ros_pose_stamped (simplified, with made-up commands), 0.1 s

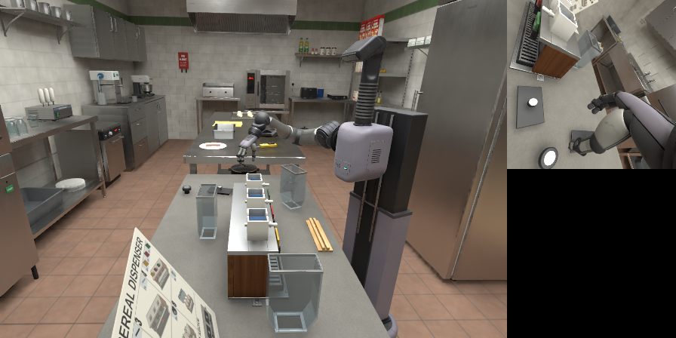R 400 -305 179, 1 1 -100, 94 35 1, 58, tips 13 4 105, 20 74 105, 5 75 106, -8 34 55. Base. Camera 859 824 563, -38 -87 -33, -92 39 2
pose: {position: {x: 0.4005, y: -0.3049, z: 0.1790}, orientation: {x: 0.570, y: 0.822, z: 0.006, w: 0.003}}
gripper: {position: 0.0577}
thumb: {thumb_x: 0.0126, thumb_y: 0.0041, thumb_z: 0.1046}
index: {index_x: 0.0195, index_y: 0.0741, index_z: 0.1055}
middle: {middle_x: 0.0055, middle_y: 0.0747, middle_z: 0.1056}
ring: {ring_x: -0.0083, ring_y: 0.0339, ring_z: 0.0553}
base: {forward: 0.0000, left: 0.0000, turn_left: 0.000}

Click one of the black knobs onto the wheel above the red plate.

pose: {position: {x: 0.3905, y: -0.3317, z: 0.1315}, orientation: {x: 0.395, y: 0.919, z: 0.003, w: 0.000}}
gripper: {position: 0.0580}
thumb: {thumb_x: 0.0130, thumb_y: 0.0038, thumb_z: 0.1045}
index: {index_x: 0.0195, index_y: 0.0743, index_z: 0.1055}
middle: {middle_x: 0.0055, middle_y: 0.0749, middle_z: 0.1056}
ring: {ring_x: -0.0083, ring_y: 0.0337, ring_z: 0.0555}
